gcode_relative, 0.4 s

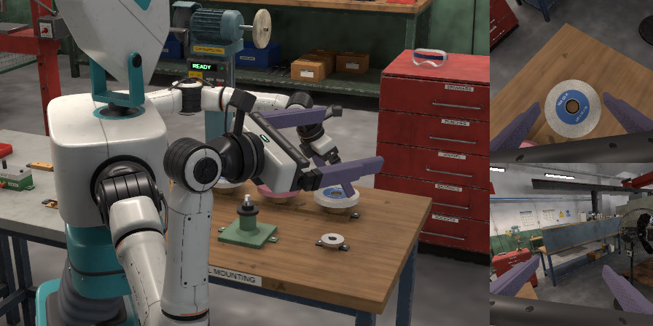R 354 -433 504, 95 29 -7, 26 -92 -28, 128. L 674 295 93, 46 4 -89, 8 -100 0, 128. Base. Camera -67 -1345 864, 26 89 -37, 96 -28 -1

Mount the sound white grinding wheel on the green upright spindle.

T2 G91 G1 X0.7 Y0.3 Z-3.7 A0.0 B0.3 C0.1 S128.0
